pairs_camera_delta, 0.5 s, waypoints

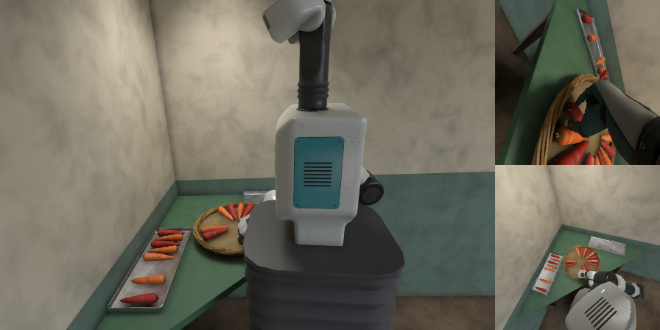R 3 308 1097, -2 72 69, -95 20 -24, 19, tips 15 24 124, 16 70 125, 6 44 65, -10 41 57, -22 41 51. Base. Camera 717, -5 -94 -34

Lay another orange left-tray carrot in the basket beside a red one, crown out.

position x=-6 y=-16 z=-10 rotation rx=-0.6 ry=-0.9 rz=-0.3 grip=+1 thumb thumb_x=+0 thumb_y=+0 thumb_z=+0 index index_x=+0 index_y=+1 index_z=+0 middle middle_x=+0 middle_y=-1 middle_z=+9 ring ring_x=+0 ring_y=-1 ring_z=+6 little little_x=+2 little_y=-1 little_z=+7 | base forward=+0 left=+0 turn_left=+0.0
